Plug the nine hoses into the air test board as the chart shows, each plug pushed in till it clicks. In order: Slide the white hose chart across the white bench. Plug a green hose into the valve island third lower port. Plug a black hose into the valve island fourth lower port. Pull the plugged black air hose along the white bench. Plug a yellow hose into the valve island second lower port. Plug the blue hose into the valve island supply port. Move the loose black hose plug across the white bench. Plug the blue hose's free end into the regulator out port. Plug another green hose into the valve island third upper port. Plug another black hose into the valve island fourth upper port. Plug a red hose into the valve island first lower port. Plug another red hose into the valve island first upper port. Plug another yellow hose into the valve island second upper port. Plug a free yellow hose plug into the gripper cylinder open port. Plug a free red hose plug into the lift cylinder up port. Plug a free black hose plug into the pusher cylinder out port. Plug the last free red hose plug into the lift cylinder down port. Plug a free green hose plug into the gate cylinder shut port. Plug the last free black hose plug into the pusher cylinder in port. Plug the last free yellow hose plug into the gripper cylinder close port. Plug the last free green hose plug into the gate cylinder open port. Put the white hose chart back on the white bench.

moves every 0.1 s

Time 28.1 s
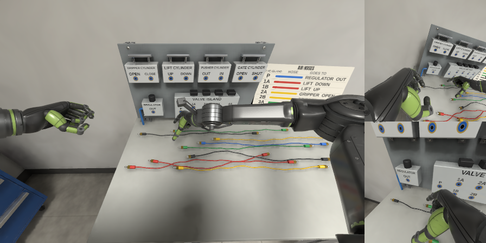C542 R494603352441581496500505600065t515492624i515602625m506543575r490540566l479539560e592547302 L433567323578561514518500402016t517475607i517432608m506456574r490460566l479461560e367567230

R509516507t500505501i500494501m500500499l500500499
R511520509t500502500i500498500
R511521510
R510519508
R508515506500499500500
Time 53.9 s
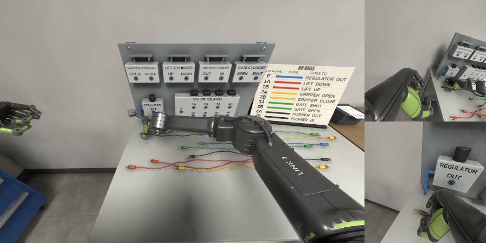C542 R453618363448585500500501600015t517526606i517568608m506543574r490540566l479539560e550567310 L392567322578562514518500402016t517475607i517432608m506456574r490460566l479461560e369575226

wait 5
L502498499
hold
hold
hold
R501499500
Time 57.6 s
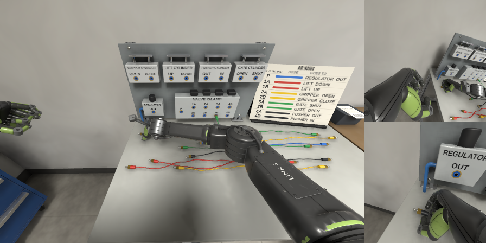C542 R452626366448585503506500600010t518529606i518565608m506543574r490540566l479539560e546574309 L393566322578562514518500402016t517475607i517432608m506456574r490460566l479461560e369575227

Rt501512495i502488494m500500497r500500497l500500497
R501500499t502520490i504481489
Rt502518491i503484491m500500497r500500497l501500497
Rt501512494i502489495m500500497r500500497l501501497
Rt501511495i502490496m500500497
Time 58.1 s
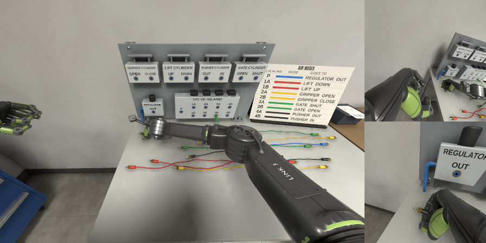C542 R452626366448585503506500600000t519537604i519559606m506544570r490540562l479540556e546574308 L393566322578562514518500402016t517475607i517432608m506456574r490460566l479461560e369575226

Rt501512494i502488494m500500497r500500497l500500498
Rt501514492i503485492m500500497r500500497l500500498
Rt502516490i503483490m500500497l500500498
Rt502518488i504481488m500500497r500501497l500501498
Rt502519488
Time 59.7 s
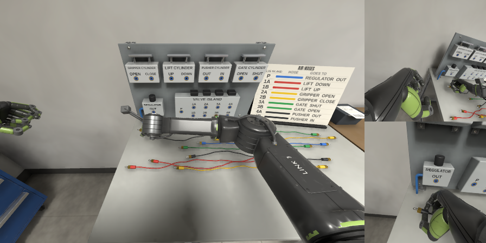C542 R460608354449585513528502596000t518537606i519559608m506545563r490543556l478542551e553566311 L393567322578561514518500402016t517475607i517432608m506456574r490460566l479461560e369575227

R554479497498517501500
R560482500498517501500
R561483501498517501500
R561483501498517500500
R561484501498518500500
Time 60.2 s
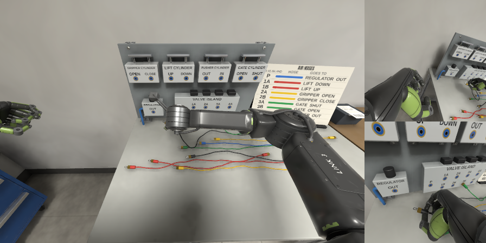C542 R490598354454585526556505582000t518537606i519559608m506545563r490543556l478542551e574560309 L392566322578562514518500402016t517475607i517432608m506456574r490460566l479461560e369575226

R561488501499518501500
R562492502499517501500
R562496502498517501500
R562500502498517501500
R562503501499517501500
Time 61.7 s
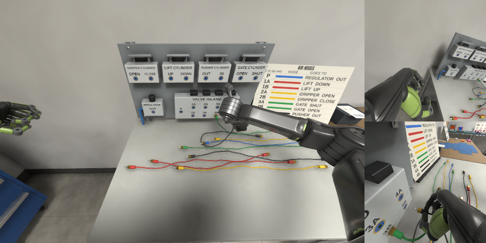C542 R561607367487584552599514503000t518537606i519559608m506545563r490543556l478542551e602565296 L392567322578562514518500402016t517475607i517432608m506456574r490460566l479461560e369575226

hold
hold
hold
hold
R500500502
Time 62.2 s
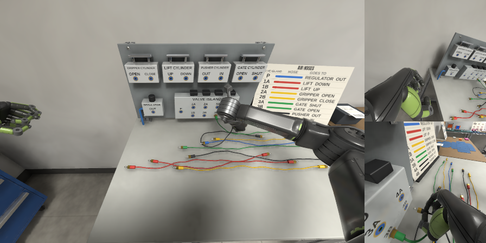C542 R561608367487584553599514501000t518537606i519559608m506545563r490543556l478542551e601565296 L392567322578562514518500402016t517475607i517432608m506456574r490460566l479461560e369575227

R500500504
R500500505
R500499505
R500499506
R500499506
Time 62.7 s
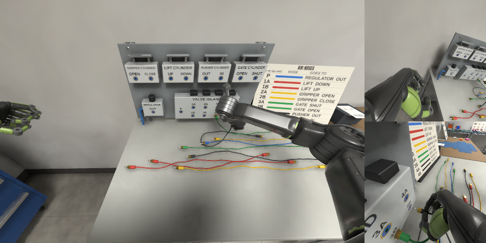C542 R561608371487584553599514501000t518537606i519559608m506545563r490543556l478542551e599565297 L392567322578562514518500402016t517475607i517432608m506456574r490460566l479461560e369575226

R500499506
R501499506
R501499504
R501498502
R500497502i504480485
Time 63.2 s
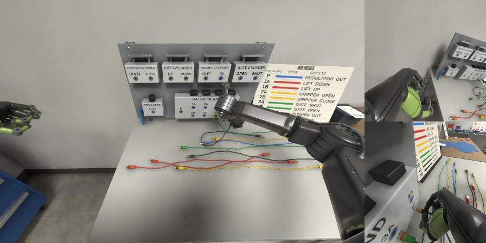C542 R561608373487584552599514501000t518537606i519559608m506545563r490543556l478542551e598565298 L392567322578562514518500402016t517475607i517432608m506456574r490460566l479461560e369575227

R500497502
R500497502
R500497503
hold
hold
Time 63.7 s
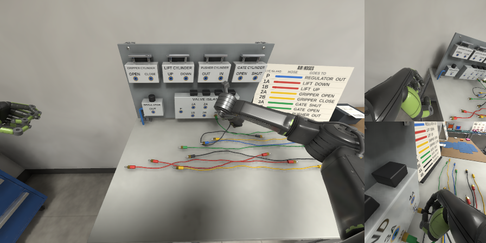C541 R560607374488584552599514501000t517538605i518559607m506545563r490543556l478542551e597565299 L392566322578562514518500402016t517475607i517432608m506456574r490460566l479461560e369575227

hold
hold
hold
R499499504
R498499507
R498499509
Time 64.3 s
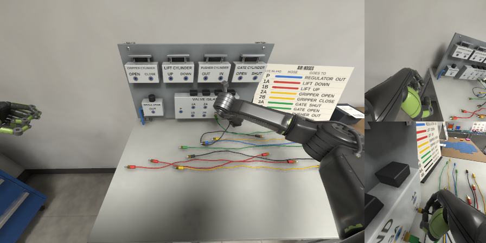C541 R560607376488584552599514501000t517538605i518559607m506545563r490543556l478542551e596565300 L392566323577562514518500402016t517475607i517432608m506456574r490460566l479461560e369575227

R497498509501500500500
R497499511t504518488
R496499512
R497499511i505480487
hold
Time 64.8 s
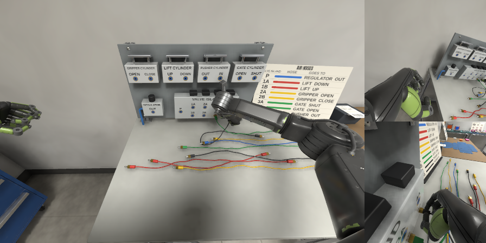C541 R559607378489584553599514500000t516538604i518560607m506545563r490543556l478542551e594565302 L392566323577562514518500402016t517475607i517432608m506456574r490460566l479461560e368575227

hold
R498498504
R499499501
R500499498
R501499496
hold
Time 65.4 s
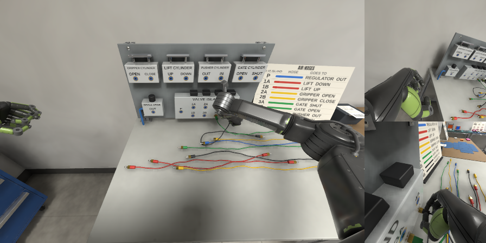C542 R560607377488584553599514501000t517538605i518559608m506545563r490543556l478542551e595565300 L392567322578562514518500402016t517475607i517432608m506456574r490460566l479461560e369575226

R500499497
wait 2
Rt502514491i503484490
Rt500505497i501494497
Rt500499500i500501500
Rt500496501i499503500
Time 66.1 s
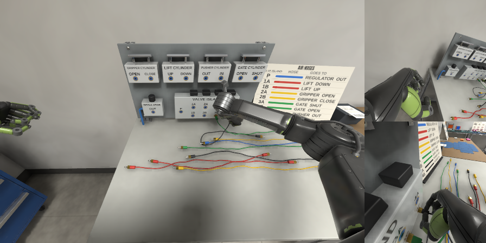C542 R560607376488584553599514501000t517538605i518560608m506545563r490543556l478542551e596565300 L392567322578562514518500402016t517475607i517432608m506456574r490460566l479461560e369575226

Rt500495501i499505500
Rt500489500i499509499m500499505r500498504l500498504
Rt500491500i499508499m500500506r500499504l500499503
Ri500504500m500500506r500498507l501498506
R502499499t500498501i500499500m500500506r500500504
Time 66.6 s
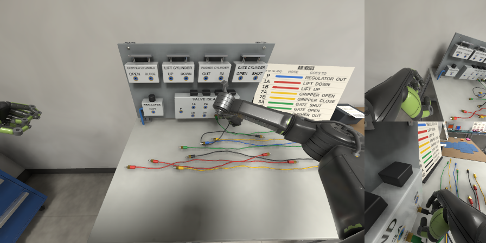C542 R560607376488584553599514501015t517526606i517570607m506544569r490541560l478540555e596565300 L392567322578562514518500402016t517475607i517432608m506456574r490460566l479461560e369575226

R502496498m500499505r500500504l500500503
R502492496i500499500r500500502l500500502
R502485489499500500500m500500502r500500502l500500502
R501480481498499499500
R497478473497499498500r500499501e507480497
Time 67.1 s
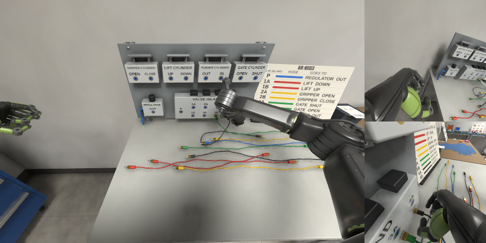C542 R560602372488585552599513501015t517526607i517568608m506543574r490541565l478539559e598562298 L392567322578562514518500402016t517475607i517432608m506456574r490460566l479461560e369575226

R488482468496498498500r500499501e503472499 Le500500500
R475492471496498497500e491471505
R461502477495498497500e473473514
R451509483494498497500e458473519
R447514488495498497500e448472519
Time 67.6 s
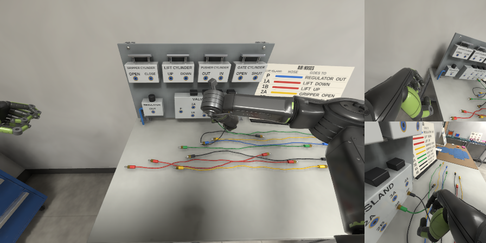C541 R544600358491589544600508504015t517526607i517568608m506543574r490540566l478539559e589547303 L392566322577562514518500402016t517475607i517432608m506456574r490460566l479461560e369575227

R453519492495498497500e447477515
R462520496495498497500e452488511
R476523502495497497500e466504508
R488525507495497497500
R496523510496498498500
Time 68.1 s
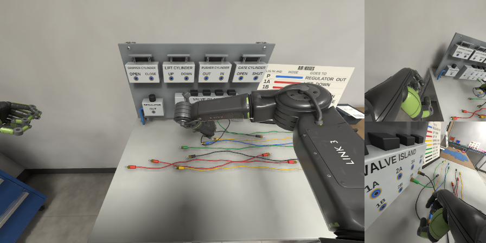C542 R527613358496594535600502507015t517526607i517568608m506543574r490540566l478539559e568544309 L393567322578562514518500402016t517475607i517432608m506456574r490460566l479461560e369575227

R499519509497498498500
R501511505498499499500
hold
hold
hold
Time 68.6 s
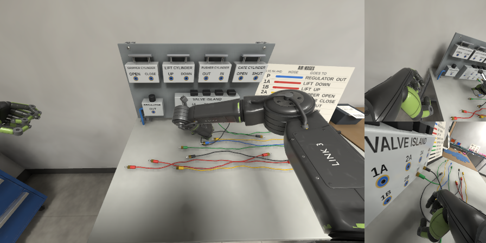C542 R526618360497595532600500509015t517526607i517568608m506543574r490540566l478539559e565548310 L392567322578562514518500402016t517475607i517432608m506456574r490460566l479461560e369575226

hold
R502500500
R503502500
R504503499
R504503499501500500500
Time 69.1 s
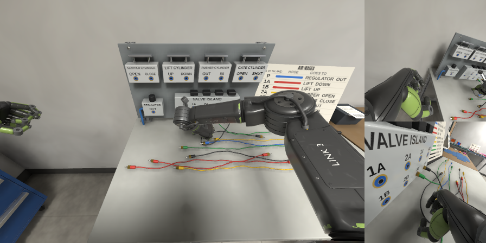C542 R527620361497595532600500509015t517526607i517568608m506543574r490540566l478539559e565548310 L392567322578562514518500402016t517475607i517432608m506456574r490460566l479461560e369575226

R503503499
R503503499
R503503499
R503503499
R503504499
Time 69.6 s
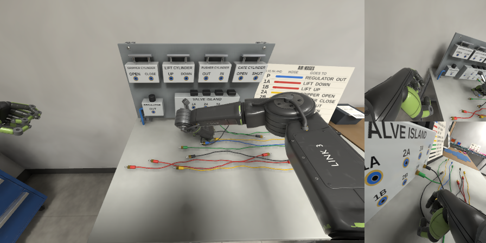C542 R528622361497595533600500509015t517526607i517568608m506543574r490540566l478539559e566550310 L392567322578562514518500402016t517475607i517432608m506456574r490460566l479461560e369575226

R502504500
R501504500
R500504499
R500504499
R501504499
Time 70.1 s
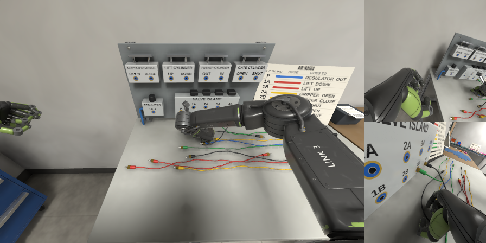C542 R528625361497594533600500509015t517526607i517568608m506543574r490540566l478539559e566551310 L392567322578562514518500402016t517475607i517432608m506456574r490460566l479461560e369575226

R501504499
R501504499
R501504499
R501504499
R501499499
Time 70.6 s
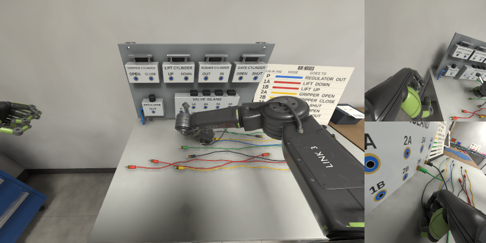C541 R528626361497595532600500509015t517526607i517568608m506543574r490540566l478539559e565552311 L392567322578562514518500402016t517475607i517432608m506456574r490460566l479461560e369575227

Rr500500501
hold
hold
hold
hold
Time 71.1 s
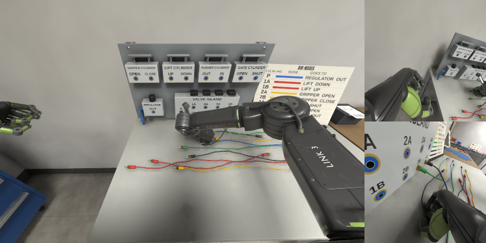C542 R528626361497595532600500509015t517526607i517568608m506543574r490540566l478539559e566552310 L392567322578562514518500402016t517475607i517432608m506456574r490460566l479461560e369575226

hold
R501500499t500505500i500495500
hold
Ri500495500
Rt500502500i500495500
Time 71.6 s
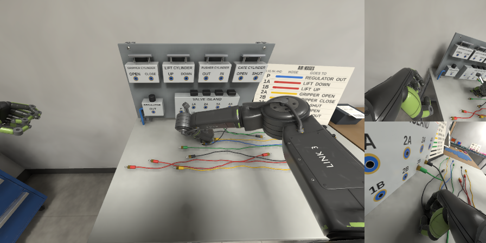C542 R528626361497595532600500509008t517531607i518563608m506543574r490540566l478539559e566552310 L392567322578562514518500402016t517475607i517432608m506456574r490460566l479461560e369575226

R501500499i501495500
Rt500502500i501495500
Rt500503500i501495500
Rt500504500i500495500
Ri500495500
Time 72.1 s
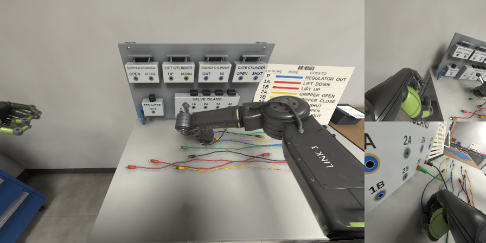C542 R528626361497595532600500509000t517534607i519555608m506543574r490540566l478539559e566552310 L392567322578562514518500402016t517475607i517432608m506456574r490460566l479461560e369575226

Rt500503500i500495500
Rt500503499i501495499
Rt500504500i501495499
R501497499i501495498
R501494499t500505499
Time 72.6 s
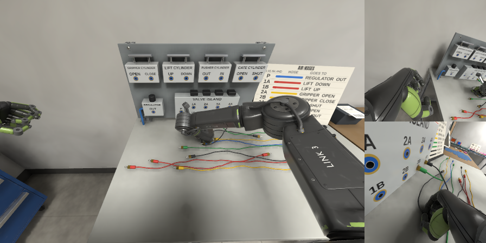C542 R528626361497595532600500509000t517537607i519551609m506543574r490540566l478539559e566552310 L392567322578562514518500402016t517475607i517432608m506456574r490460566l479461560e369575226

R500489499501500500500t500506499
R497485497t501506497i501495497r500500499
R491480494t503514491i503487490m500500497r500500497l501500498
R487475491t504522484i505480483
R488471487t504524482i505478481m500500497r500500497l501500497
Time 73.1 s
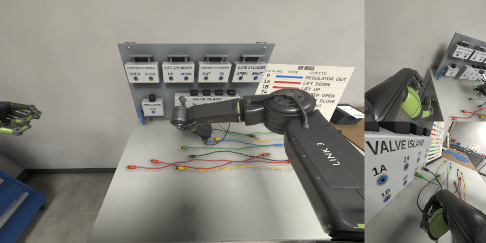C542 R524616358497594533600500509000t517539607i519551608m506544572r490540564l479539558e564547310 L392567322578562514518500402016t517475607i517432608m506456574r490460566l479461560e369575226

R492469483m500500497r500500497
R502468479m500500497r500500497l500500498
R512467477m500500497r500500497l500500498e515472492
R518467477m500500497r500500497l500500498e516460487
R522468477m500500497l500501498e514452481
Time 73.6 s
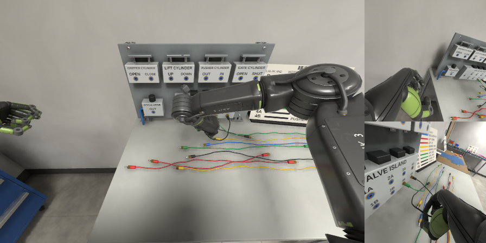C542 R528598346497594533600500509000t517539607i519551608m507544567r490540559l479540554e570533306 L392567322578562514518500402016t517475607i517432608m506456574r490460566l479461560e369575226

R526472479m500500497r500501497l500501498e518459479
R530477482m500500497l500501498e525474481
R536485487l500501498e533487483
R541491492m500501498r500501499e536494483
R545494495l500501499
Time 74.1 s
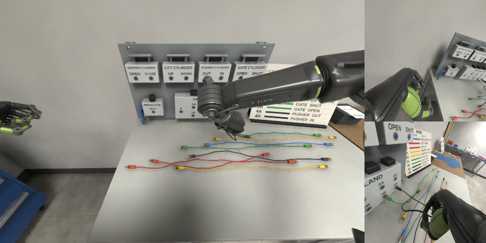C542 R546589339497594533600500509000t517539607i519551608m507544563r490541557l478541551e585520295 L392566322578562514518500402016t517475607i517432608m506456574r490460566l479461560e369575227

R545495496r499501499
R546496495r499501499
R546497496r499502499
R545499498
R544502502
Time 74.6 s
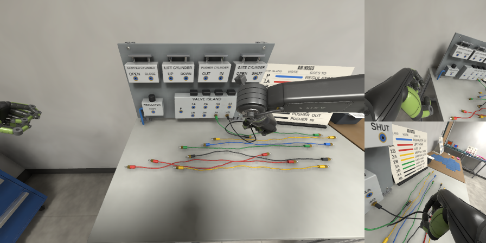C541 R570588338496594533600500509000t517539607i519551608m507545563r489543556l478542551e606523283 L392566322578562514518500402016t517475607i517432608m506456574r490460566l479461560e369575227

R543507506
R542511510500500499500
R541514513
R540515515e518521488
R540516515e517524489
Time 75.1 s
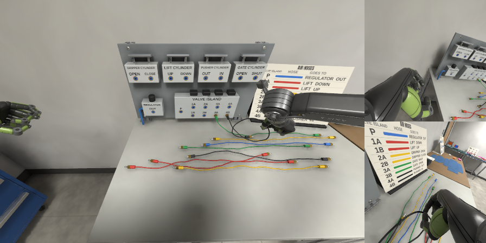C542 R592595344497595532600500509000t517539607i519551608m507545563r489543556l478542551e618532273 L392566322578562514518500402016t517475607i517432608m506456574r490460566l479461560e369575227

R540516514e515525490
R538518515e511523493
R536521515
R532524515
R529526516
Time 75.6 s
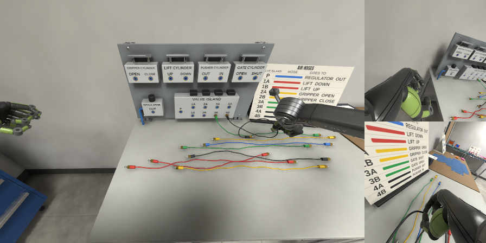C541 R611607353497595533600500509000t517539607i519551608m507545563r489543556l478542551e623543270 L392566322578562514518500402016t517475607i517432608m506456574r490460566l479461560e368575227

R524525514
R519520511
R511511506
hold
hold
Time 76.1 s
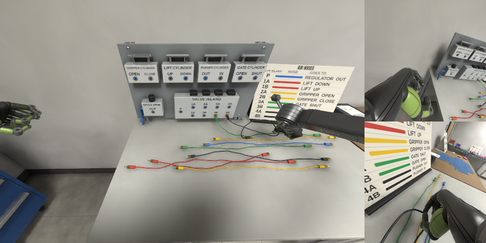C542 R618615357497594533600500509000t517539607i519551608m507545563r489543556l478542551e623546272 L392566322577562514518500402016t517475607i517432608m506456574r490460566l479461560e368575227

hold
hold
hold
R505499500
R512498500
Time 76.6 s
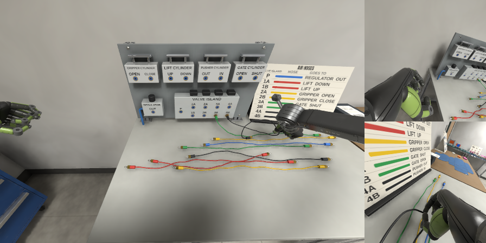C542 R619615357497594533600500509000t517539607i519551608m507545563r489543556l478542551e623546272 L392567322578562514518500402016t517475607i517432608m506456574r490460566l479461560e369575227

R521498501
R529498501
R535498501
R541498500
R546500497499501499500e507509488
